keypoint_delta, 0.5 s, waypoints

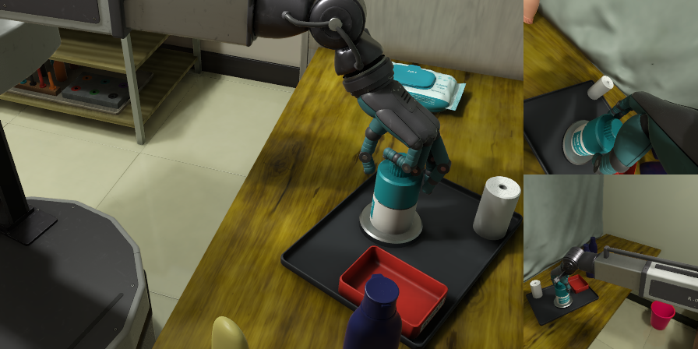R 190 546 649, -6 99 -11, 91 1 -41, 67, tips 15 7 122, 24 88 123, 7 89 123, -9 31 78, -18 32 70. Base. Camera 651, 0 65 76, 100 0 0

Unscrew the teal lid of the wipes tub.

R511499487551500580409500470t500500500i500501500m500500500r500500500l500500500 B500500500
